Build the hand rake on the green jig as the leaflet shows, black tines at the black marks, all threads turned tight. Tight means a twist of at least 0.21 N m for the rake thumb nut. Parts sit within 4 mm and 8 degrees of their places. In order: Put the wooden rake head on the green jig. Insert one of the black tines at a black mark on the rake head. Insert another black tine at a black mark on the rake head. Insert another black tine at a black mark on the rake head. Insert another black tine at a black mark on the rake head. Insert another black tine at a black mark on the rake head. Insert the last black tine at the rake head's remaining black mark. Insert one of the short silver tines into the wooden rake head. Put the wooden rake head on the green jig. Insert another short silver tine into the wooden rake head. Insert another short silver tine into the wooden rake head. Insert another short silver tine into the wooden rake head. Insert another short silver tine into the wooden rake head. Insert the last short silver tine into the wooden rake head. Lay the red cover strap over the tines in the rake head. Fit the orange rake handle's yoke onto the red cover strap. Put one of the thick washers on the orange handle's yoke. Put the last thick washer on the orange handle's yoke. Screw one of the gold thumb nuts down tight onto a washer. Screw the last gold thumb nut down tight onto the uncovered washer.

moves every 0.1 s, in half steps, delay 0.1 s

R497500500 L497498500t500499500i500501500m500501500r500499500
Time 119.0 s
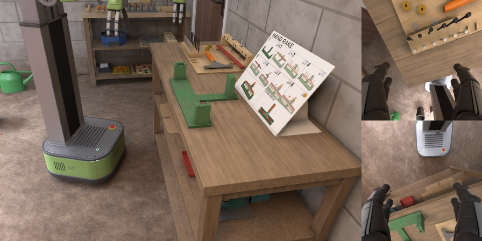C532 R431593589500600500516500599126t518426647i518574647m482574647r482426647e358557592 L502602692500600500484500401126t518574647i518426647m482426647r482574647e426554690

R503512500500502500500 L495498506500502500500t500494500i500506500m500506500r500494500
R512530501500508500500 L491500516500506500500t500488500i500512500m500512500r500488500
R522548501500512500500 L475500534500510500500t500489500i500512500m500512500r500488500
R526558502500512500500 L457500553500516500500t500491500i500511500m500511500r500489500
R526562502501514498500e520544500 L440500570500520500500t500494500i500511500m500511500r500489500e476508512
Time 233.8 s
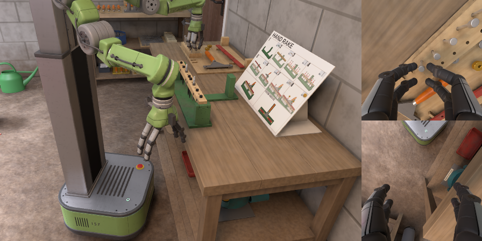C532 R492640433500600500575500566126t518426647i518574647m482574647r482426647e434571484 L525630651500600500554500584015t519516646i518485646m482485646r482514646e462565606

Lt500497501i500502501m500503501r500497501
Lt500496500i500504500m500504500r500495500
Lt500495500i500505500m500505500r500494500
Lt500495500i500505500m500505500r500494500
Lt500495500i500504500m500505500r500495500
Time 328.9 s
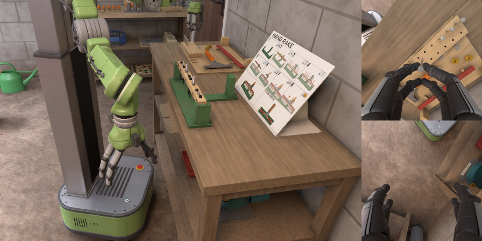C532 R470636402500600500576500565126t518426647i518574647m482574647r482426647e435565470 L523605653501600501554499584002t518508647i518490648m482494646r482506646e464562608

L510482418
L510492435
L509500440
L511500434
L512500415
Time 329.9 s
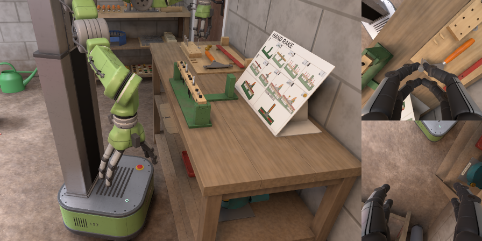C532 R470637402500600500576500565126t518426647i518574647m482574647r482426647e435565470 L531602606500600501554499584002t518508647i518490648m482494646r482506646e458558592

L502500385
L489500386
L475498388
L463498391
L453500394
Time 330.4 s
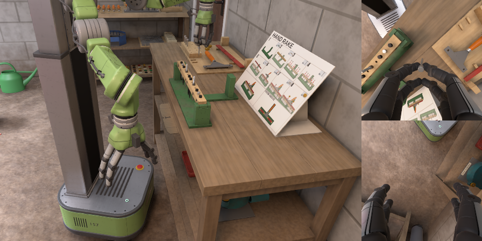C532 R470637402500600500576500565126t518426647i518574647m482574647r482426647e435565470 L529602577500600501554499584002t518508647i518490648m482494646r482506646e455556586

L447500395
L448500401
L451500408
L461500425
L470502446
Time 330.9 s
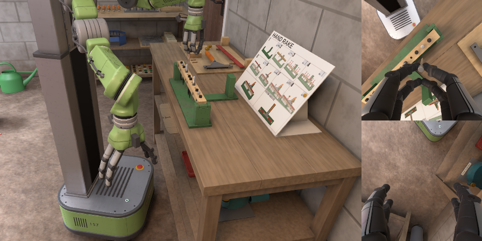C532 R470637402500600500576500565126t518426647i518574647m482574647r482426647e435565470 L517602551501600501554499584002t518508647i518490648m482494646r482506646e448554583

L484508471
L493514490
L498510499
L498506503
L498502503
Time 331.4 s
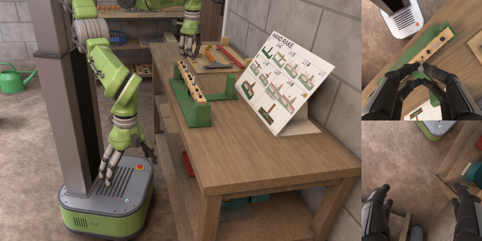C532 R470637402500600500576500565126t518426647i518574647m482574647r482426647e435565470 L514604545500600500554500584002t518508647i518490648m482494646r482506646e448555582

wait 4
L498500503
hold
hold
L498498503
hold
L499500502
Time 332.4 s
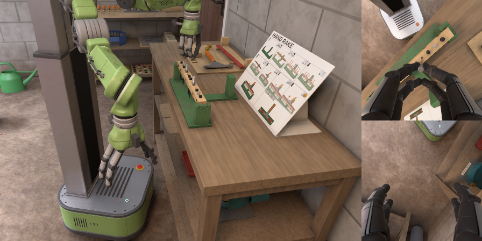C532 R470637402500600500576500565126t518426647i518574647m482574647r482426647e435565470 L514605545500600500554500584002t518508647i518490648m482494646r482506646e447555582

L499508502497500500500
L499514502494500501500
L498522503494500501500
L498528503
L498540503498500499500
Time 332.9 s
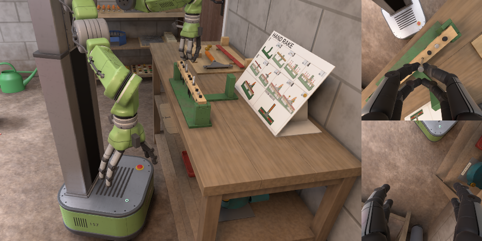C532 R470637402500600500576500565126t518426647i518574647m482574647r482426647e435565470 L514608545499600497554503584002t518508647i518490648m482494646r482506646e447556583

L498550503
L499546502498500496500
L499534502t500495498i500509496m500504498r500496498
L498518503t500498499i500503499m500501499r500499499
Lt500501500i500499500m500499500r500501500
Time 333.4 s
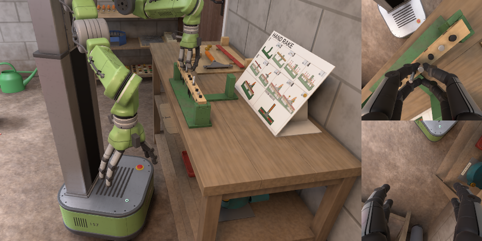C532 R470637402500600500576500565126t518426647i518574647m482574647r482426647e435565470 L514618545501600496554503584002t519508647i518490648m482494646r482507646e446561584

Li500498500m500499500r500501500
Lt500502500i500498500m500498500r500502500
Lt500503500i500497500m500497500r500503500
Lt500508500i500494500m500494500r500506500
Lt500512500i500490500m500491501r500509501
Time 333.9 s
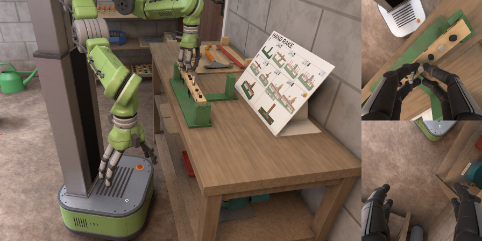C532 R470637402500600500576500565126t518426647i518574647m482574647r482426647e435565470 L514619545501600496554503584005t519509647i518488647m482491646r482509646e446561584

Lt500512500
Lt500510500i500492499m500495500
Lm500498500
Lt500502501i500499500
Lt500499501i500504500m500504499r500496499
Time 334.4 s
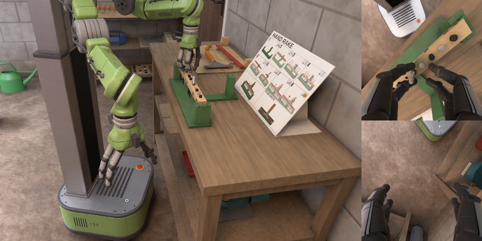C532 R470637402500600500576500565126t518426647i518574647m482574647r482426647e435565470 L514619545501600496554503584027t518521645i518478646m482483647r482517647e445561584

Lt500496499i500509498m500508497r500492497
Lt500496499
L497498500t500496499i500507498
L499476502m500501500
L499454504i500502500
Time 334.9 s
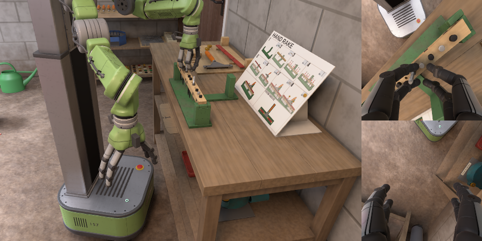C532 R470637402500600500576500565126t518426647i518574647m482574647r482426647e435565470 L514619545501600496554503584013t518516645i518487644m482490644r482510644e445561584

L504446515i500499501m500498501r500502501
L512450528t500502501i500495502m500494502r500506502
L526466553t500503501i500493502m500491502r500509502
L536484576502500501500t500503502r500508502
L545494594t500502501r500505501
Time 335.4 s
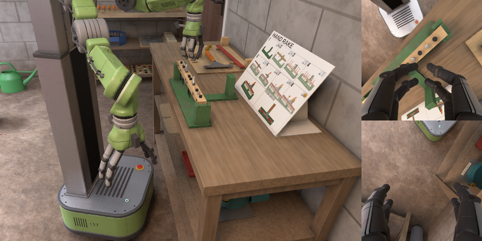C532 R470637402500600500576500565126t518426647i518574647m482574647r482426647e435565470 L518607553501600496554503584018t519518646i518484646m482484646r482516646e446557584

L549498602
L549500607
L543500610503498500500
L532500612
L520498616503500500500
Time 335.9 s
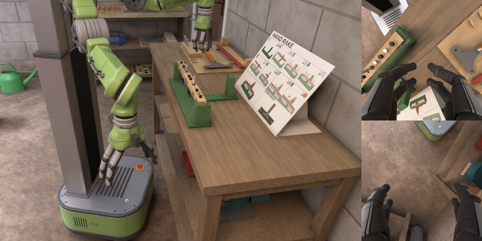C532 R470637402500600500576500565126t518426647i518574647m482574647r482426647e435565470 L530607580500600497554503584022t519519647i518481646m482481646r482519646e453557586

L506500618
L493498619
L484500617
L477500617503500500500
L477500617
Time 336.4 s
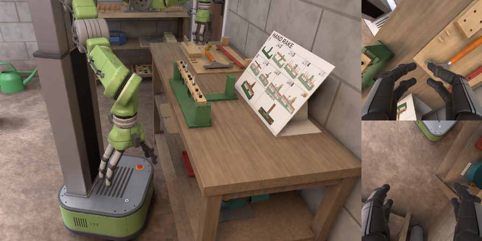C532 R470637402500600500576500565126t518426647i518574647m482574647r482426647e435565470 L530607610500600497554503584022t519519647i518481646m482481646r482519646e457558592

L477500617504500501500
L477500617
L480498616
L480498616503500500500
L480500616
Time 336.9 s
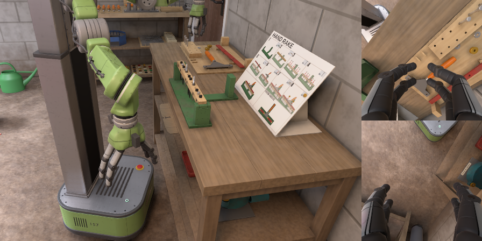C532 R470637402500600500576500565126t518426647i518574647m482574647r482426647e435565470 L525607640500600498554502584022t519519647i518481646m482481646r482519646e460558600

L480500616
L481500615
L483504609506500499500
L485510595
L488528571
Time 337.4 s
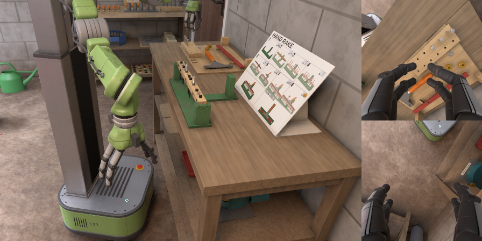C532 R470636402500600500576500565126t518426647i518574647m482574647r482426647e435565470 L520608669500600499554501584022t519519647i518481646m482481646r482519646e466557614

L492546546
L496560522
L499566509
L500564500
L500554497
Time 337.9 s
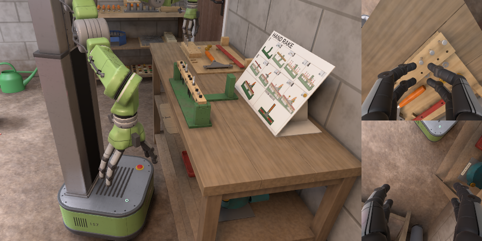C532 R470636402500600500576500565126t518426647i518574647m482574647r482426647e435565470 L519622678500600500554501584022t519519647i518481646m482481646r482519646e468560621

L500538497
L498526499
L498514499
L498506499
hold
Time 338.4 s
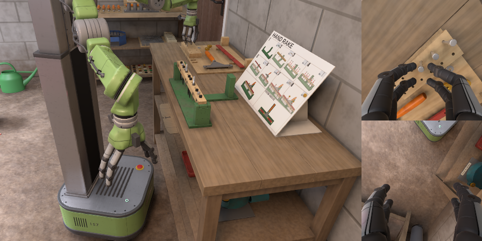C532 R470636402500600500576500565126t518426647i518574647m482574647r482426647e435565470 L519630678500600500554500584022t519519647i518481646m482481646r482519646e467563620

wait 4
L498498499
L498498496
hold
L498498499
hold
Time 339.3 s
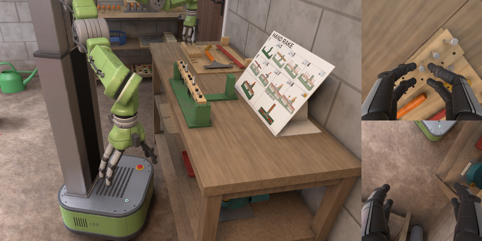C532 R470636402500600500576500565126t518426647i518574647m482574647r482426647e435565470 L519630677500600500554500584022t519519647i518481646m482481646r482519646e467563620

Lt500499500i500501500m500501500r500498500
L498500499t500496499i500504499m500505499r500495499
L498502499t500498500i500501500m500502500r500498500
Lt500495500i500504500m500504500r500496500
Li500503501m500503501r500496501
Lt500495500m500504500
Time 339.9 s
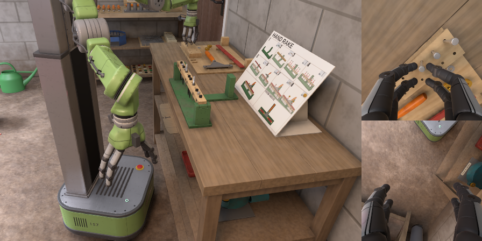C532 R470636402500600500576500565126t518426647i518574647m482574647r482426647e435565470 L519630677500600500554500584015t519515646i518484646m482484646r482515646e467563620

Lt500495500i500504500m500504500r500495500
Lt500495500i500505500m500505500r500494500
Lt500495500i500505500m500505500r500494500
Lt500495500i500505500m500505500r500495500
Lt500501500i500500499m500505500r500495500
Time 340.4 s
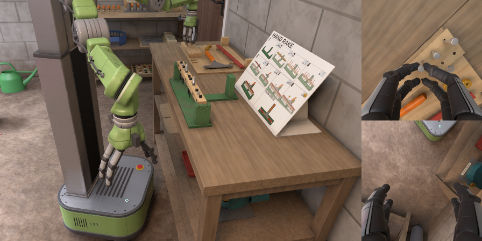C532 R470636402500600500576500565126t518426647i518574647m482574647r482426647e435565470 L519630677500600500554500584004t519509647i518489647m482491647r482508647e467563620

Lt500498499i500503499m500501500r500498499
Lt500495498i500508497m500505498r500494497
Lt500493497i500510496m500507496r500492495
Lr500493496
Lr500493497
hold
Li500509497
hold
L497494500
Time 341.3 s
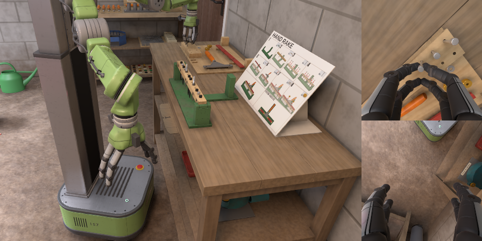C532 R470636402500600500576500565126t518426647i518574647m482574647r482426647e435565470 L519630677500600500554500584002t519508647i518489647m482493646r482505646e467563620

L497476500
L498454499
L498436499
L499428494
L501428481
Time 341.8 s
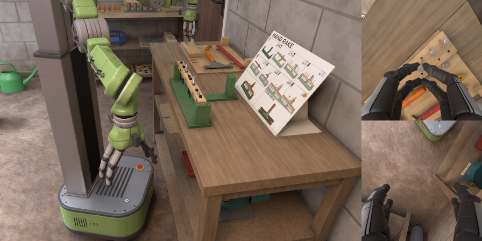C532 R470636402500600500576500565126t518426647i518574647m482574647r482426647e435565470 L519620677500600501554499584002t519508647i518489647m482493646r482505646e467561620

L504428464
L507424443
L511420427497500500500
L513430411
L514446402
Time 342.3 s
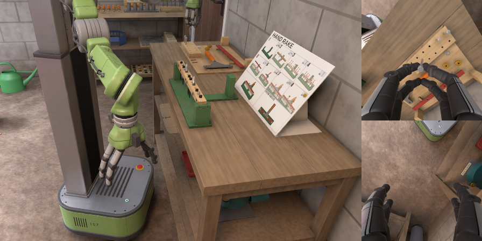C532 R470636402500600500576500565126t518426647i518574647m482574647r482426647e435565470 L521601664501600501554499584002t519508647i518490647m482493646r482505646e466555614

L517466391
L518484387
L517496384
L517500384
L517500384e484502461
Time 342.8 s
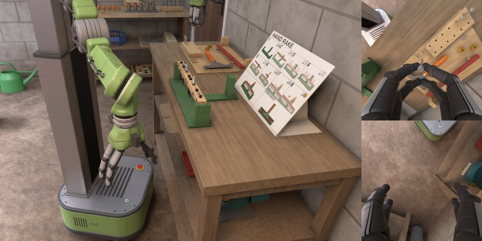C532 R470637402500600500576500565126t518426647i518574647m482574647r482426647e435565470 L526595636500600501554499584002t519508647i518490647m482493646r482505646e461552601

L517502384e490508466
L519502385e495506469
Re500498500 L520500384e502508474
L518500382e502502474
L514502385e503498475
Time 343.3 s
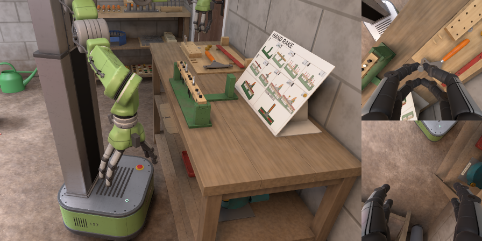C532 R470637402500600500576500565126t518426647i518574647m482574647r482426647e435565470 L531595606500600501554499584002t519508647i518490647m482493646r482505646e458553592

L506502383e500496476
L496502383e499504474
L484500385e493502475
L476500386e489500477
Re500496500 L469498389e489506477
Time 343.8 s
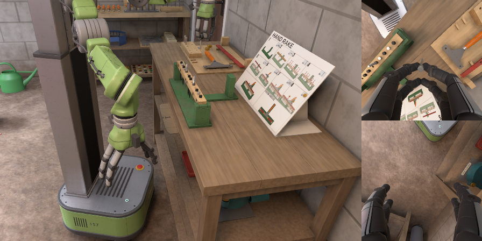C532 R470637402500600500576500565126t518426647i518574647m482574647r482426647e435565470 L531595576500600501554499584002t519508647i518490647m482493646r482505646e457553586

L463500391e491504479
L461500390e492500480
L460500392
L462500396
L464502403
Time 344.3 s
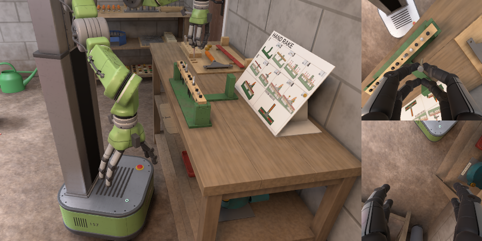C532 R470637402500600500576500565126t518426647i518574647m482574647r482426647e435564470 L522595548500600501554499584002t519508647i518490647m482493646r482505646e455553580

L474510424
L480520449
L489530475
L493536490
L498532499
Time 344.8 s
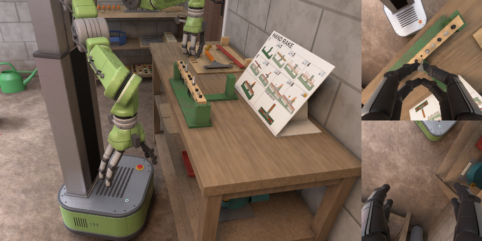C532 R470637402500600500576500565126t518426647i518574647m482574647r482426647e435564470 L517600532500600500554500584002t519508647i518490647m482493646r482505646e455554576

L499522502
L499512502
L499506502
hold
L498500503
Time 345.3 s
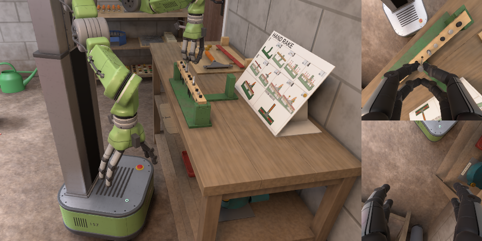C532 R470637402500600500576500565126t518426647i518574647m482574647r482426647e435564470 L517604532500600500554500584002t519508647i518490647m482493646r482505646e455556576

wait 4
L498498503
L499498504
hold
hold
L498500503
hold
L498504503499500502500
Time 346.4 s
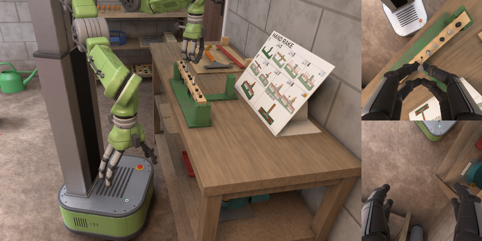C532 R470637402500600500576500565126t518426647i518574647m482574647r482426647e435564470 L517605532500600500554500584002t519508647i518490647m482493646r482505646e454557576

L499510502495500504500
L500518503492500504500
L499524504
L498534503
L498546503498500496500
